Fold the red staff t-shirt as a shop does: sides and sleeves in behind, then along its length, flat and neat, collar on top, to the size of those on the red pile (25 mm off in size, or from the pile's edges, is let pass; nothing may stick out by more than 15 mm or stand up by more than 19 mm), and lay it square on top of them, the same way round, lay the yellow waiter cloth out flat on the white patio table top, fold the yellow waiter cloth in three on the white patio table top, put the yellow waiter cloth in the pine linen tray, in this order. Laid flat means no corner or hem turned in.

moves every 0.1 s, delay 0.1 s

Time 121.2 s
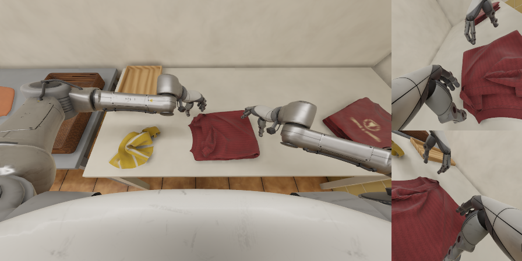C561 R567645337500600499455501589103t509491633i525610636m507611636r488612632e647585259 L503645357500600499419499442059t512487634i525412635m506412635r489411631e397584319 E500560

R491509500501498500500 L526506494501487499500
R491509500500498500500 L527506494501487500500e530523502
R491509501500498500500 L527508494501487500500e532521502
R492509501501498500500 L529509494501487500500
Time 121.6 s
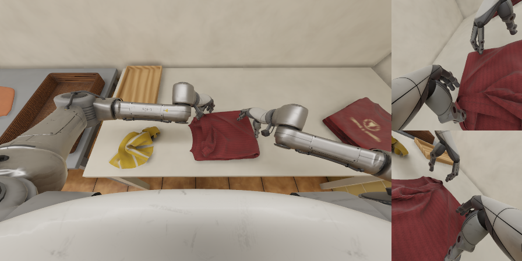C561 R563650337500600500452500588103t509491633i525609636m507611636r488612632e644590261 L515648355501600500432500427059t512487634i525412635m506412635r489411631e410594319 E500560

R492509500 L529509494501487500500
R493509499501499501500 L526508494501488500500
R494508499 L522507494501490500500
R496505499 L516505496501493500500
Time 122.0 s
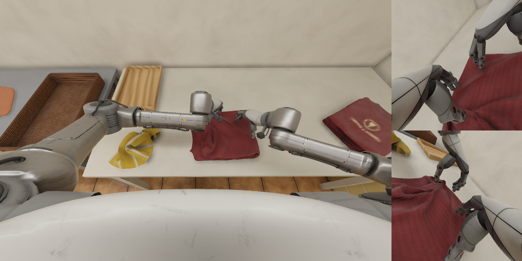C561 R560654338499600501451499587103t509491633i525609636m507611636r488612632e642594260 L526652353501600500447501415059t512487634i525412635m507412635r489411631e424603318 E500560

R497502499 L509503497501496500500
R498501500 L503501498
hold
R499499499
